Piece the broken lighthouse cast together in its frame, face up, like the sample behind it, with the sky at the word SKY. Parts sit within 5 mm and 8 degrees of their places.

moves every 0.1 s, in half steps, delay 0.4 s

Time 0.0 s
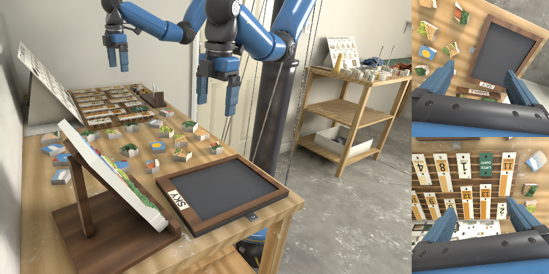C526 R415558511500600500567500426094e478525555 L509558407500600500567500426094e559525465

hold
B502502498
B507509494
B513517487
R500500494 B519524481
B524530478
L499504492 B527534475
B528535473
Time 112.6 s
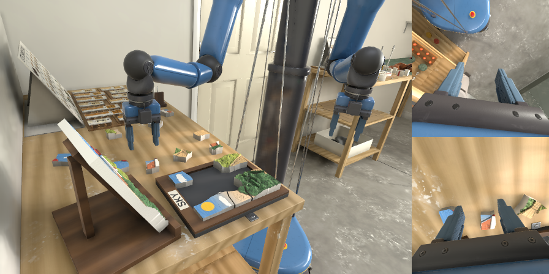C526 R461594420499600500588501547063e504548483 L612586432500600500591500459060e633543507

R582500579500486500500
R579500578499486498500
R573500571501488497500
R564500561502490499500
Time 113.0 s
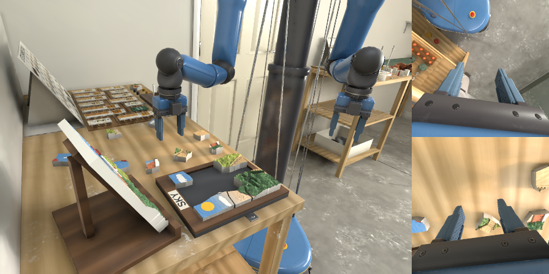C526 R478594438500600500583500556063e518554501 L612586432500600500591500459060e633543507

R546502546500492500500
R528502529
R512500513
hold
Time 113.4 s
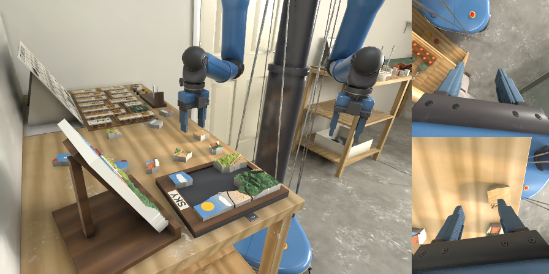C526 R495593454500600500577500564063e529553522 L612586432500600500591500459060e633543507

R502500499
hold
R500502500
R500516500500498500500
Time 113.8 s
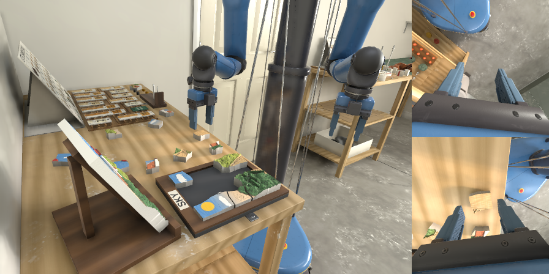C526 R500594460500600500575501566063e533551531 L612586432500600500591500459060e633543507

R501532502
R501538502
R500534500
R500524500
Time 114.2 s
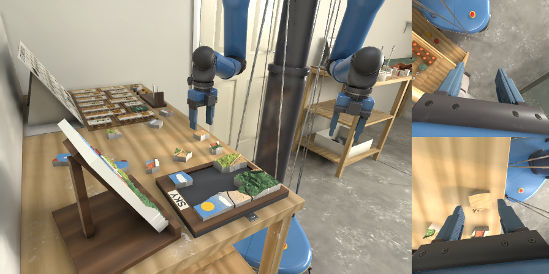C526 R500594460500600500575500566063e533551531 L612586432500600500591500459060e633543507

R500516500500500500460
R500508500500500500460
R500500500500500500460
R500498500500500500460
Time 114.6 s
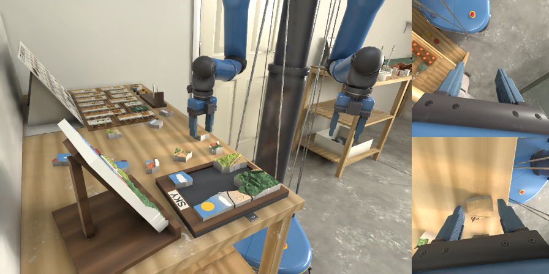C526 R500602460500600500575500566063e533551532 L612586432500600500591500459060e633543507

R500500500500500500460
R500500500500500500490
R500496500500500500490
R500476500500500500490
